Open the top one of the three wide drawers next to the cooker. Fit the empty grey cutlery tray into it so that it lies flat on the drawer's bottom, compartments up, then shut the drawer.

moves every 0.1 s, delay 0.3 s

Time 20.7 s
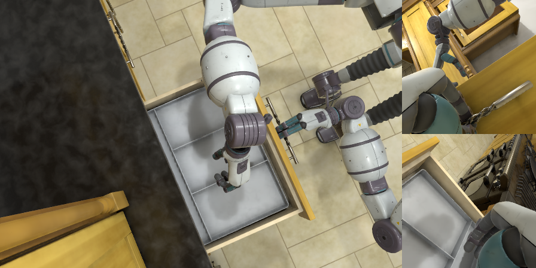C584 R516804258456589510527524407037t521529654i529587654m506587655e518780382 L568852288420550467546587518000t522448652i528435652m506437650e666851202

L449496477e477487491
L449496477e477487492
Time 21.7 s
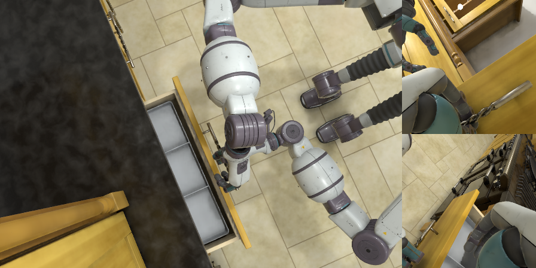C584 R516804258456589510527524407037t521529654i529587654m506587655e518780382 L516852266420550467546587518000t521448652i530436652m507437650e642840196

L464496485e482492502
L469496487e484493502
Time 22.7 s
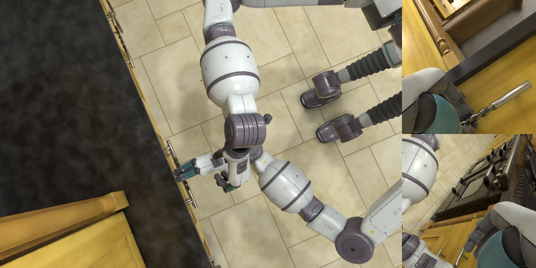C584 R516804258456589510527524407037t521529654i529587654m506587655e518780383 L483852253419550467546587518000t521448652i530436652m507437650e626833198

Lt500499499m500499500
Lt501497499i500499500m500499500
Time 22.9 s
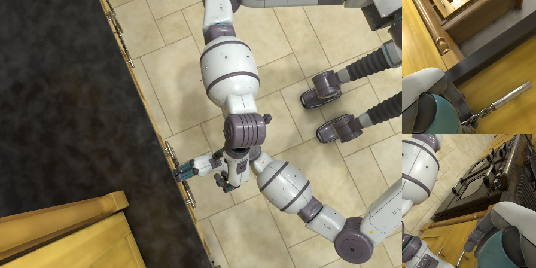C584 R516804258456589510527524407037t521529654i529587654m506587655e518780383 L482851253419550468546587518000t521450653i530436653m507437651e625833198

Lt501498499i500497500m500497499
Lt501504499i500490501m500491501
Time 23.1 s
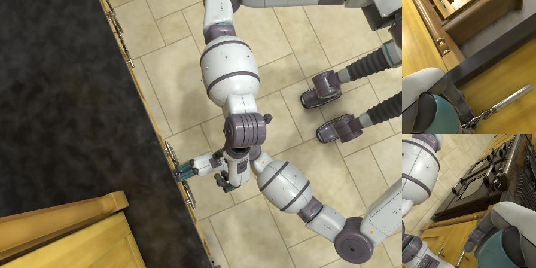C584 R516804258456589510527524407037t521529654i529587654m506587655e518780383 L482850253419549468546587518000t520454653i530435653m507435651e625833198

Lt501510499i500484501m500485501
Lt501511500m499484503
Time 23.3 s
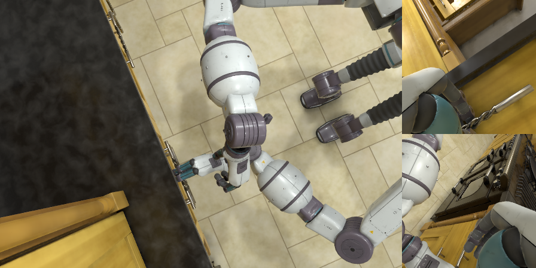C584 R516804258456589510527524407037t521529654i529587654m506587655e518780383 L482850253419549468546587518000t520454653i530434653m507434651e625833198

Li500494501m499492502
Lt500503501m499499502
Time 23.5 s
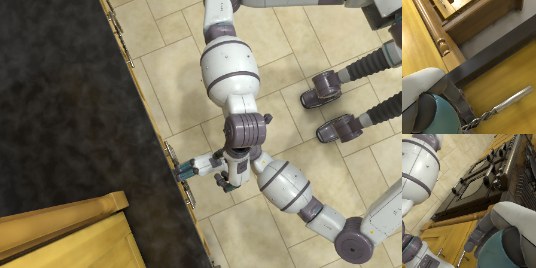C584 R516804258456589510527524407037t521529654i529587654m506587655e518780383 L483850253419549468546587518007t521457652i530429653m507429651e625833198

L502500500t500503501i499497501m500499501
L509495503t500506500i499493500m500495500
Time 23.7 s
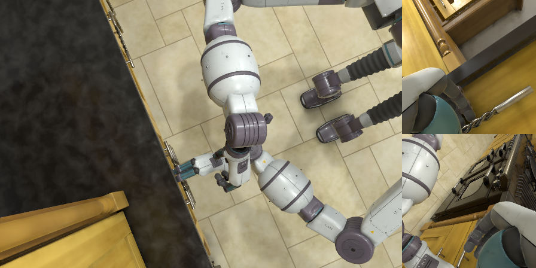C584 R517803258456589510527524407037t521529654i529587654m506587655e518780383 L483850253419550468546587518025t521464652i530419654m506418653e625833198

L517490507t500508500i500491500m500492500
L526484512i500494500e510499493
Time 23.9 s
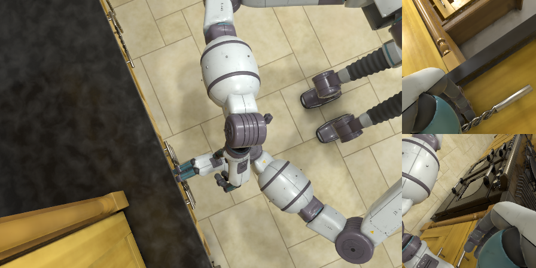C584 R516804258456589510527524407037t521529654i529587654m506587655e518780383 L483851253420550468546587518027t521466653i530419654m506418654e625833198

L532480514e511498492
L534478515e512498492
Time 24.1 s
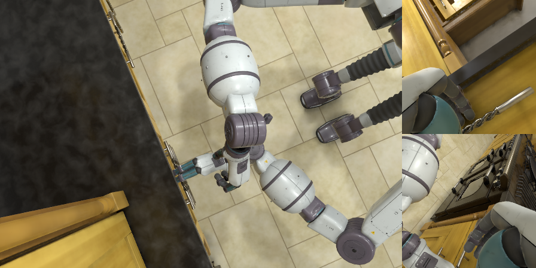C584 R516804258456589510527524407037t521529654i529587654m506587655e518780383 L486849254420550468546587518034t521469653i530415654m506415654e626833198

L533478515m500499500e512500494
L528482512e509500496
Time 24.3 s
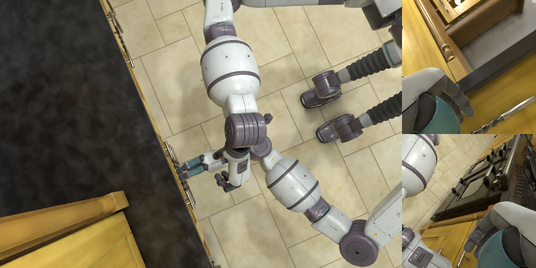C584 R517804258456589510527524407037t521529654i529587654m506587655e518780383 L490846256420550468546587518041t521473653i530411654m506411654e628833196

L521487509e506501498
L511494505e503501499
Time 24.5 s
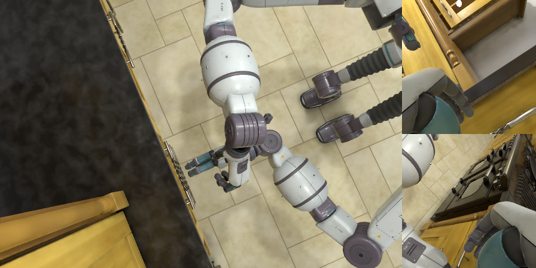C584 R516804258456589510527524407037t521529654i529587654m506587655e518780383 L498841259419550468546587518043t521474653i530411654m506411654e631832194

hold
hold
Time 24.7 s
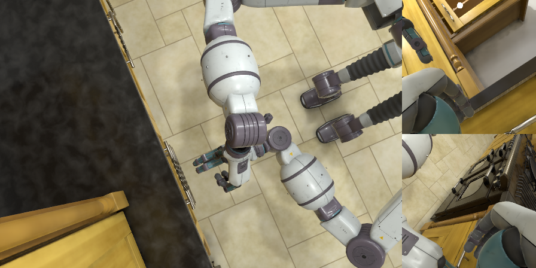C584 R517803258456589510527524407037t521529654i529587654m506587655e518780383 L506837262420550468546587518043t521474653i530411655m506410654e633832193

hold
L500499500
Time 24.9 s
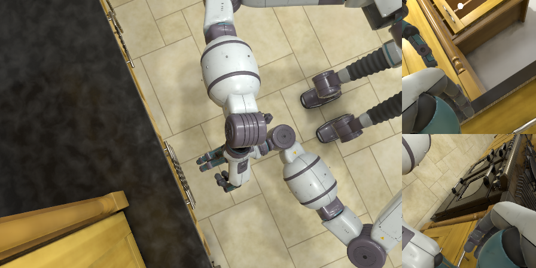C584 R517804258456589510527524407037t521529654i529587654m506587655e518780383 L507836263420550468547587518044t521474653i530411655m506410654e634833193

hold
hold
hold
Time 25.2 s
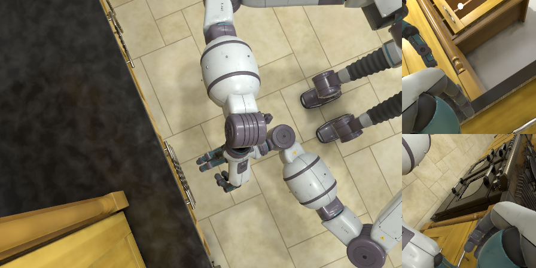C584 R517804258456589510527524407037t521529654i529587654m506587655e518780383 L507836263420550468546587518044t521474653i530411655m506410654e634833193

hold
hold
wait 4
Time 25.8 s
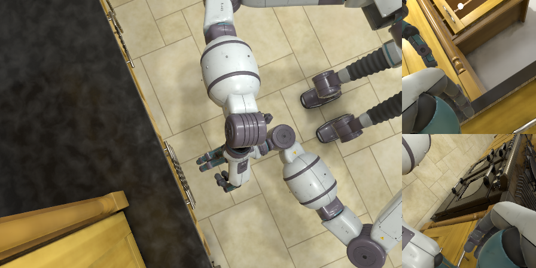C584 R517804258456589510527524407037t521529654i529587654m506587655e518780383 L507836263420550468546587518044t521474653i530411654m506410654e634833193

hold
hold
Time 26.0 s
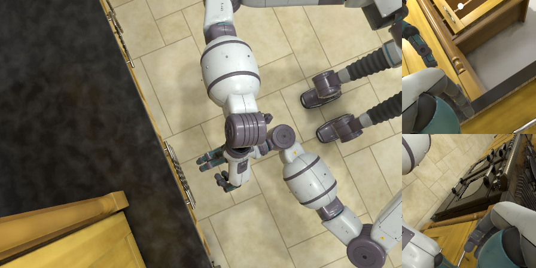C584 R517804258456589510527524407037t521529654i529587654m506587655e518780383 L507836263420550468546587518044t521474653i530411655m506410654e634833193

hold
hold
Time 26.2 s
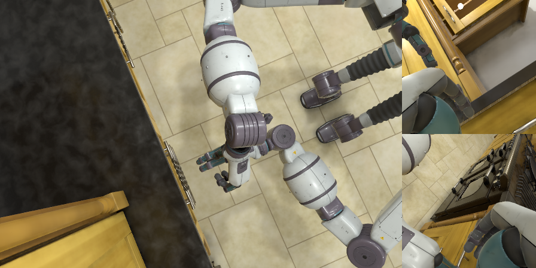C584 R517804258456589510527524407037t521529654i529587654m506587655e518780383 L507836263420550468546587518044t521474653i530411655m506410654e634833193

done
